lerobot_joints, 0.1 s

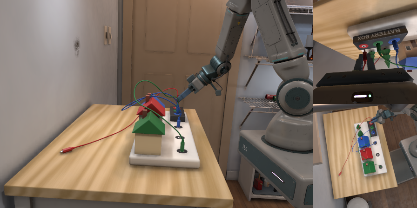R joints 34 21 -37 136 103 43 -137, 344 -365 102, 67 -24 -71, 34 94 0, 11. Torso joints 501. Base. Camera 608 735 352, -14 -96 -24, -99 13 5
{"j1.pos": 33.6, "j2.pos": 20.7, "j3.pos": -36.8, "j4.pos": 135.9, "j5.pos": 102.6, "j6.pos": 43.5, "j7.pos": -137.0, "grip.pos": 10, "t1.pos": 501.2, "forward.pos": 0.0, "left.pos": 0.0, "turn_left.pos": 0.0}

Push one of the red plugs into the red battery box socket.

{"j1.pos": 33.6, "j2.pos": 20.6, "j3.pos": -36.8, "j4.pos": 135.9, "j5.pos": 102.5, "j6.pos": 43.4, "j7.pos": -136.9, "grip.pos": 0, "t1.pos": 501.2, "forward.pos": 0.3, "left.pos": 0.0, "turn_left.pos": 0.0}
